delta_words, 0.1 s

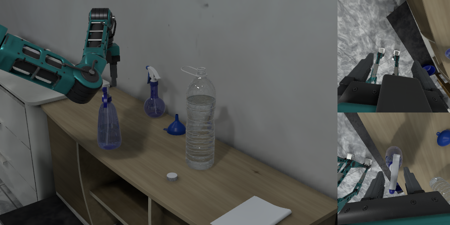R -208 498 1432, 0 100 0, 94 0 34, 46. L -627 398 1530, 0 100 0, 99 0 -14, 94. Camera 724, 0 39 92, 100 1 0

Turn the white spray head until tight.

R up 25 near 1 ccw 11 L down 1
